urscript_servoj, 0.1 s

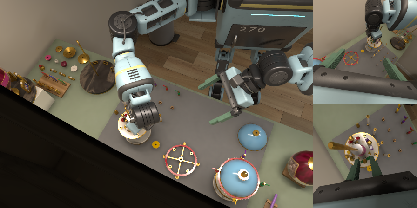R joints 119 55 -108 84 88 -100 153, 496 -451 182, -20 -28 -94, -82 58 0, 28. L joints 123 4 -87 88 -91 46 -160, 477 -208 367, 26 -72 -64, -94 -34 0, 110. Torso joints 468. Base. Camera 791 -258 1051, -39 -14 -91, -14 99 -9
servoj([2.0776, 0.9546, -1.8770, 1.4639, 1.5341, -1.7490, 2.6656]) # right
rq_move(190) # right
servoj([2.1436, 0.0681, -1.5255, 1.5292, -1.5950, 0.7976, -2.7937]) # left
rq_move(0) # left
set_torso([0.468])
set_base([0.000, 0.000, 0.0000])

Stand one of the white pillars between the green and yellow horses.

servoj([2.1205, 0.9527, -1.9134, 1.4692, 1.5559, -1.7460, 2.6657]) # right
servoj([2.1506, 0.0688, -1.5222, 1.5312, -1.5943, 0.8010, -2.7917]) # left
set_torso([0.466])
set_base([0.000, 0.000, -0.0001])
